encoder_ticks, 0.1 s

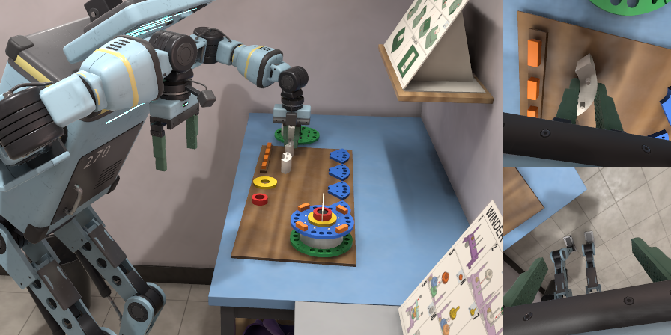R joints 152 43 -91 113 -60 99 -107, 410 -175 313, 0 0 -100, 0 -100 0, 110. L joints 103 95 -85 104 88 -78 117, 370 568 46, -1 0 -100, 95 30 -1, 20. Torso joints 367. Base. Camera 1046 -1215 841, -38 83 -42, 91 41 0
3772,2532,1017,3336,1363,3180,831,110,3221,3132,1075,3236,3052,1157,3375,20,367,0,0,2048

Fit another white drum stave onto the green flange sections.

3772,2532,1017,3336,1363,3180,831,110,3225,3134,1083,3238,3055,1146,3375,12,367,0,0,2048
